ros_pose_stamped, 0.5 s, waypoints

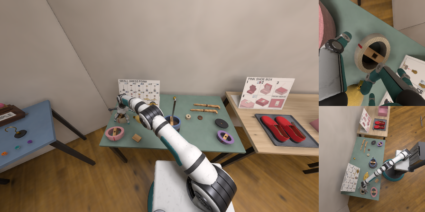R 606 578 73, 7 30 -95, 89 -46 -8, 158, tips 0 -84 147, -20 7 93, 49 68 147, -69 95 129, -112 -36 129. Base. Camera 21 194 897, 65 3 -76, 5 -100 0
pose: {position: {x: 0.6060, y: 0.5781, z: 0.0727}, orientation: {x: -0.846, y: -0.510, z: -0.108, w: 0.112}}
gripper: {position: 0.1581}
thumb: {thumb_x: 0.0000, thumb_y: -0.0840, thumb_z: 0.1466}
index: {index_x: -0.0201, index_y: 0.0065, index_z: 0.0929}
middle: {middle_x: 0.0493, middle_y: 0.0680, middle_z: 0.1467}
ring: {ring_x: -0.0689, ring_y: 0.0949, ring_z: 0.1292}
little: {little_x: -0.1119, little_y: -0.0363, little_z: 0.1290}
base: {forward: 0.0000, left: 0.0000, turn_left: 0.000}

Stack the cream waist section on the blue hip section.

pose: {position: {x: 0.6067, y: 0.5773, z: 0.0341}, orientation: {x: -0.846, y: -0.510, z: -0.111, w: 0.110}}
thumb: {thumb_x: 0.0000, thumb_y: -0.0838, thumb_z: 0.1467}
index: {index_x: -0.0204, index_y: 0.0066, index_z: 0.0928}
middle: {middle_x: 0.0493, middle_y: 0.0681, middle_z: 0.1466}
ring: {ring_x: -0.0686, ring_y: 0.0950, ring_z: 0.1297}
little: {little_x: -0.1119, little_y: -0.0365, little_z: 0.1296}
